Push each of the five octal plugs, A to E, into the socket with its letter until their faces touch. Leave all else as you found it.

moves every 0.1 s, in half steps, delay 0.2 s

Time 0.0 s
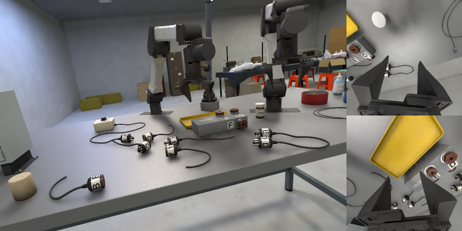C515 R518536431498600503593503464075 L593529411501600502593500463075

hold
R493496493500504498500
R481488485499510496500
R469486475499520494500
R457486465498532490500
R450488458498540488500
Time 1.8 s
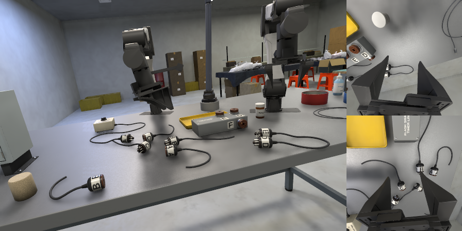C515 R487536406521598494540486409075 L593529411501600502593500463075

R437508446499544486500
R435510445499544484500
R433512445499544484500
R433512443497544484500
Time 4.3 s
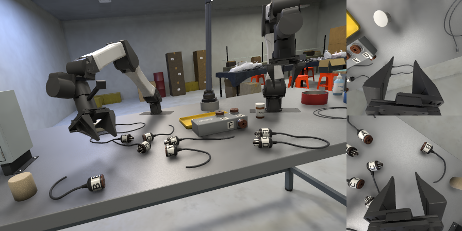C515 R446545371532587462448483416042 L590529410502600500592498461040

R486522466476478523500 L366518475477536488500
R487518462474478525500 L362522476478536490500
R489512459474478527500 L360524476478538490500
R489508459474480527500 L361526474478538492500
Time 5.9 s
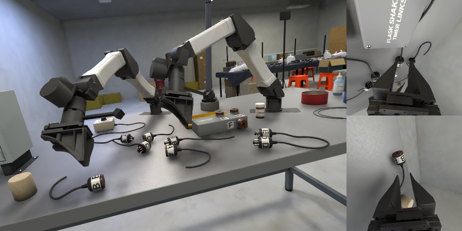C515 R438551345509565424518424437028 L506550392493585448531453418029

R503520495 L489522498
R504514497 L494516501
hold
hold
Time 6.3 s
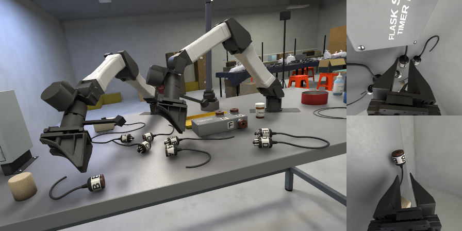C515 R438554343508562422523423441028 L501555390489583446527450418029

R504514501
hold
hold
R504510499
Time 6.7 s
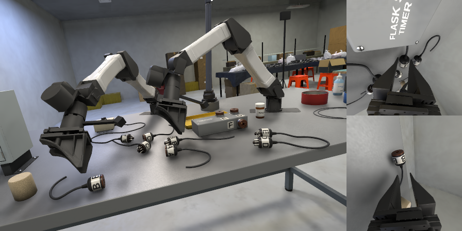C515 R438554342508562422523422441028 L501555390489583446527450418029

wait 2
R507514493502500500490 L501510496500502498490
R509520484502502500500 L500512490502502502500
R512528476 L502522487
R511534470502502502500 L503532481
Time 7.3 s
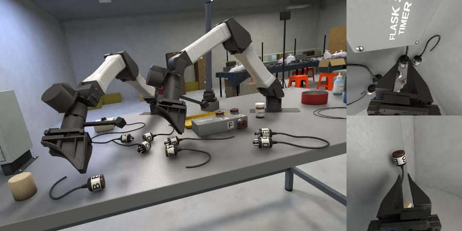C515 R438555341507562422523423441018 L501555390488583446527450418019

R509532470 L505532481502500500500
R507524472 L501528482
R504510479 L500522488
R503502483 L501518494
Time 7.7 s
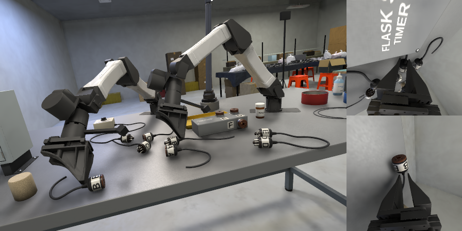C515 R440561337507564424522424439018 L501560387488584447527451417019

L502514498
L502510498
hold
R505522503
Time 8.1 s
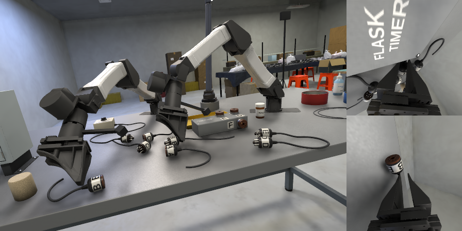C515 R440559335506562422523423441018 L501561386488584447527451417019

hold
hold
hold
hold
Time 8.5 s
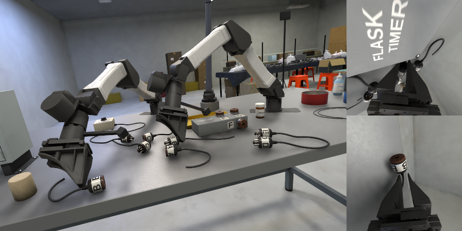C515 R440559334506561421523422442018 L501561386488584447527451417019

R506506513506500497504
R505494517
R507494519
R506498513
R504496509
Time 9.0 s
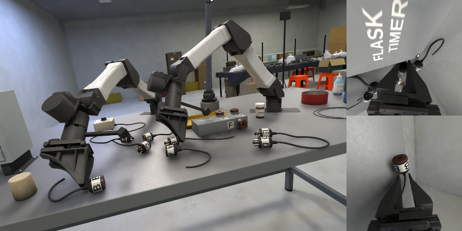C515 R439559336506562421523423441022 L501561386488584447527451417019

R501494504
R502498500
R503502495
R500506490500500500500
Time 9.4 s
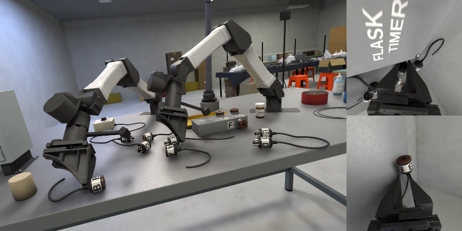C515 R440561337507563423522424439022 L501561386488584447527451417019

R500510488
R499510486
R502506489
hold
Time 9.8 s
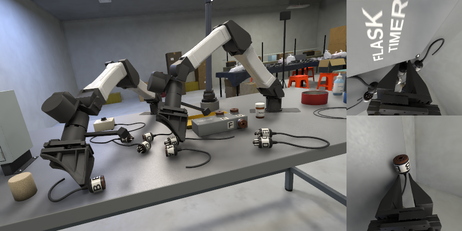C515 R440562336507564423522424439022 L501561386488584447527451417019

hold
hold
hold
hold
hold
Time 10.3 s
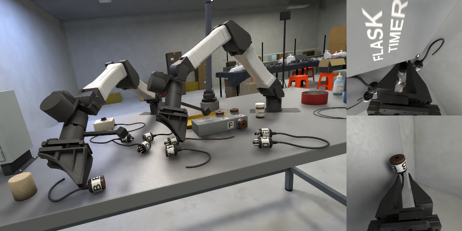C515 R440559334506562421523423441022 L501561386488584447527451417019

hold
R507526503504500497496
R509530503502498498500
R510532500502496498500
R512530498500494498500
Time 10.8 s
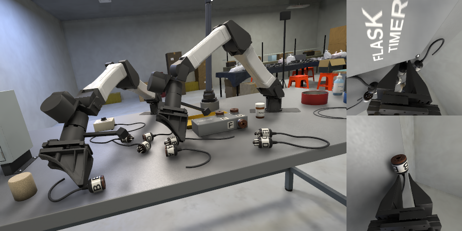C515 R440560334507562422523423441018 L501561386488584447527451417019

R513522496498494498500
hold
hold
hold
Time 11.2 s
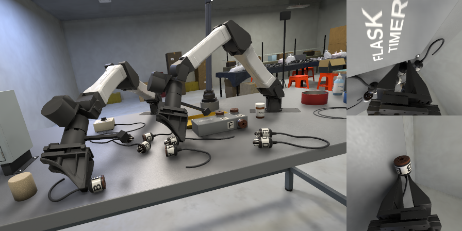C515 R441562334509560421523421443018 L501561386488584447527451417019

R509524503
hold
hold
R509522503502498498482 L500508498502500500481
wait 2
L500508500
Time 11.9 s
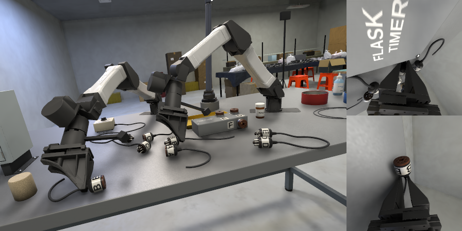C515 R441561333509559420523420444008 L501561386488584447527451417008

R505514505504498499500 L500502498
R500488502502500500500 L497492496500500500500
R507468503 L495474497496502499500
R516450509504498499500 L499456494491502496500
R522436520506496497500 L504440489484502493500
R534430532508496497500 L506430489476504488500
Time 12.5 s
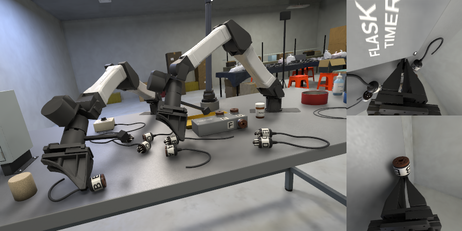C515 R441561334509560421523421443007 L501559386487583446527451417007

R544436543512494498500 L508430486467506486500
R550456552518494497500 L507440484462506482500
R553476558522494496500 L511452484462504480500
R554488563524496496500 L513464483464504478500
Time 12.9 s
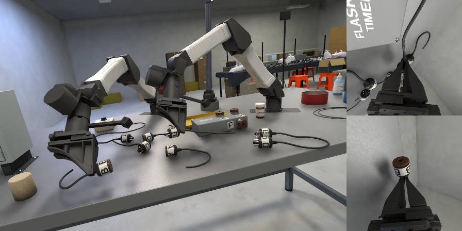C515 R446550340512565425524424439007 L502550384493576435520437425007

R557494567524496496500 L513474483463502476500
R557488567522496496500 L511484484463500474500
R559486567522496496500 L507490482465500474500
R562484564520494496500 L503492481465498474500
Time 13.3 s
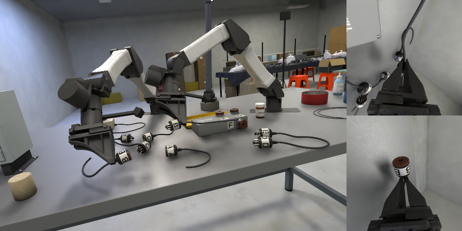C515 R455550350516574435524433430007 L504544381500561420509421440007

R562484560518494497500 L496490480467498477500
R561486558516496497500 L488492480470496479500
R553486547512496500500 L484494480477496484500
R545488535 L483498483484496489500
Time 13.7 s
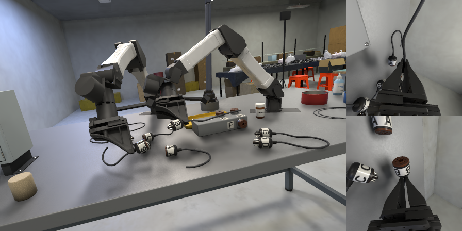C515 R464549360519581444525441423007 L504543378507545411499411454007

R532488519 L486500488
R521488513 L489500494
R513488504 L493498497
L495496497
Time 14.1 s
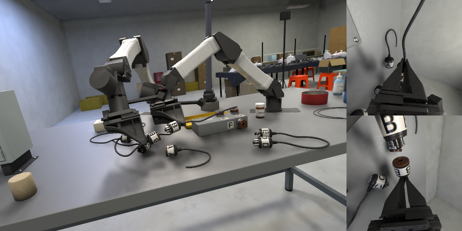C515 R472549367520584450527446420007 L502543375511536407493407463007

L499496496
hold
hold
hold
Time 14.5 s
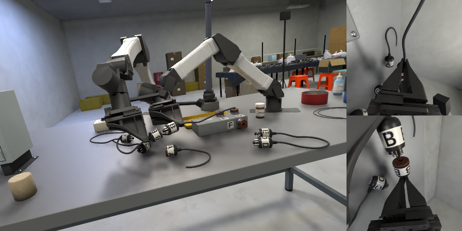C515 R473550369520585451526447419007 L500543374511536407493407463007

L499496494501500494500
L497496492504500489500
L495494493506500487500
L495492493506502487500
L497490494506502487500
L497492494506502489500
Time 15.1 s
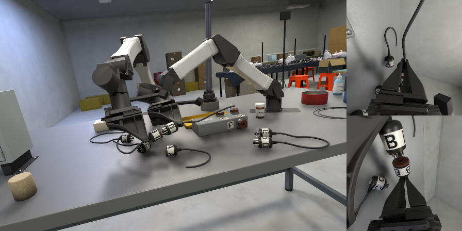C515 R473550369520585451526447419007 L500543374513537408489408461007

R505482493496500499500 L493496493504502491500
R505484495 L491500494
R508486497495498497500 L491500496
R510486498 L491500496500500502500
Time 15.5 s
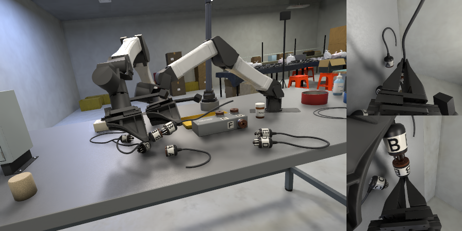C515 R473550368520585451526447419007 L499542373514540409482411458007

R514486498497496496500 L492502499
R512486498 L491506506501502504500
R512486500497496496500 L496506499
R516484499497496494500 L497508494
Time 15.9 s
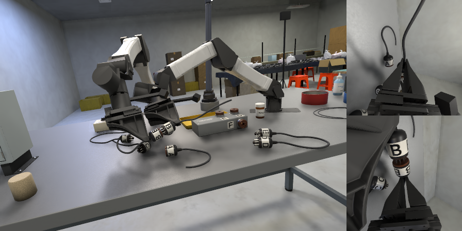C515 R474549369520585451526447420007 L498541373514540409482411458007

R518484501 L493506495501502504500
R522484500 L491504496
R523484502499494492500 L487506498
R527484505 L484508503
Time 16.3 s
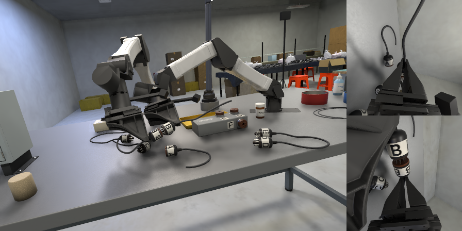C515 R473549368520584450527447420007 L498541372514540409482411458007

R534480506498492490500 L484506501499504504500
R540480507500490488500 L482508501497506507500
R545480512500488488500 L480516500504504511500
R551478515501486486500 L480524500513500514500
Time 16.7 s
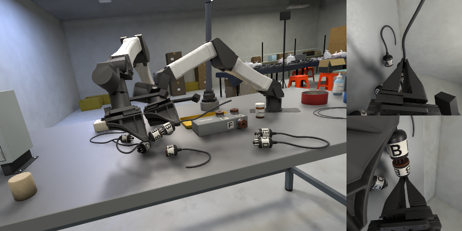C515 R473549368520584450526446420007 L497541373513539409481411459007

R558478516501486484500 L474520505513502516500
R562476517501484482500 L471514509504506513500
R557478514501486484500 L474512505
R551478513 L476512504502506512500
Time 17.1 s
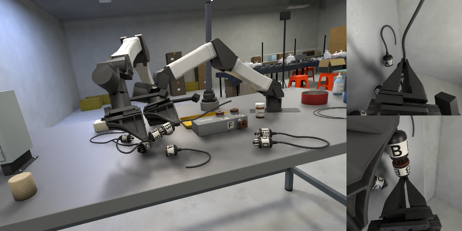C515 R474549368520584450527446420007 L497541373514541410482411457007

R551478513499488486500
L478512504
hold
hold
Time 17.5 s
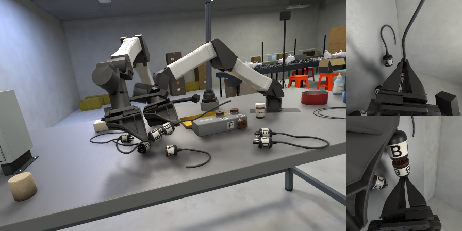C515 R473549368520584450526447420007 L497541373513539409482411459007

R577468521500482480500 L466520504504508513500
R603462528501478473500 L454528504505510517500
R622458537504474467500 L443534508507510525500
R642454546509468458500 L431538510508510535500
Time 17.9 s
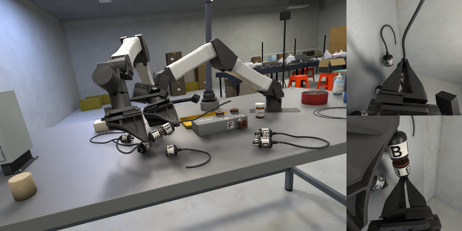C515 R474549369520584450526446420007 L497542373513539409481411459007

R660446553508456452500 L421538510511518541500
R680438561507446448500 L412536510514526544500
R702428571507440446500 L402542511518530544500
R722420584506438442500 L391548517522530543500
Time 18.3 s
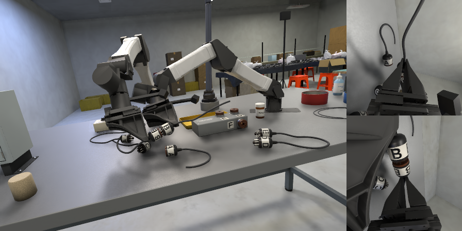C515 R474549368521584450526446420007 L496542373512539409482410459007

R741418595511438439500 L382554523527524546500
R757414606517438434500 L375558529526520554500
R758414610522440429500 L371564531523516563500
R758416612527442422500 L370568532521518573500
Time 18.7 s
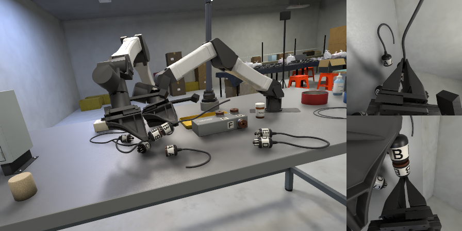C515 R475548369522583449527445421007 L496542373513540409477412458007

R760412610524434418500 L365564526522526579500
R761404607519426415500 L364562522524538579500
R767398608514420418500 L362558523525544573500
R770392610511418423500 L362556525529544562500
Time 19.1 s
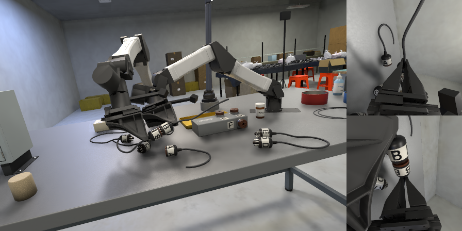C515 R475549369522584451524446419007 L495542372513538408483410460007

R769398616513424427500 L359560531532536555500
R770406624519432427500 L358566538532526555500
R771410628523436425500 L361572539533522559500
R771410628526436420500 L365574539532520565500
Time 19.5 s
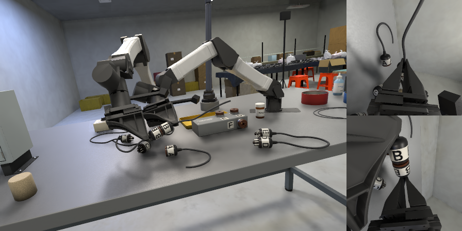C515 R476548368522583449528445422007 L495542372511538408480410460007

R775410625527432414500 L364568537529526572500
R774410621526430410500 L360564535528530576500
R771408620525424410500 L361568531528536574500
R771406618521422411500 L363568527529540570500
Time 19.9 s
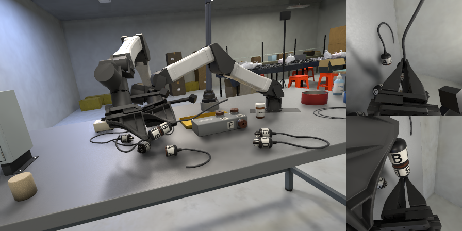C515 R475548369520584450525446420007 L495542373514539409481411459007

R771402618519422413500 L365570528530538566500
R771400618518426418500 L365568530532534563500
R771400618 L363564531532532563500
R767402617 L365564530
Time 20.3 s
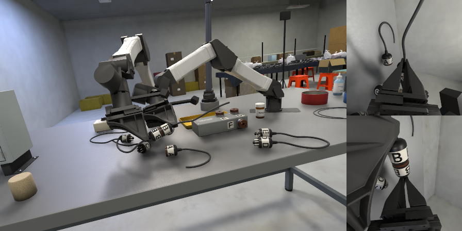C515 R476548369521584450526446420007 L495543373512539408482410460007

R749408608517432424500 L375560527529530558500
R726416593514438432500 L389556524526526552500
R706426581511444439500 L402550520523522547500
R685436568509450446500 L416546517520518541500
R661444558508456454500 L429540513519516535500
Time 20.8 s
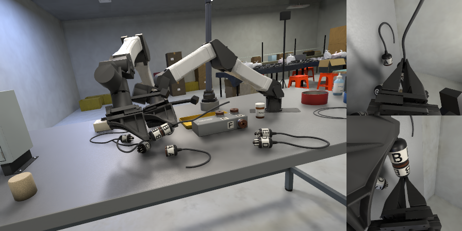C515 R475549369520584450526446420007 L495543373512538408481410460007

R637450549505464460500 L443534510516514530500
R610460537503470469500 L454530506512510524500
R586468525502476475500 L468524504509506519500
R560472516499482484500 L480514502506504511500
R532478508498490490500 L492508499503502506500
R506482499495496497500 L504500499502498500500
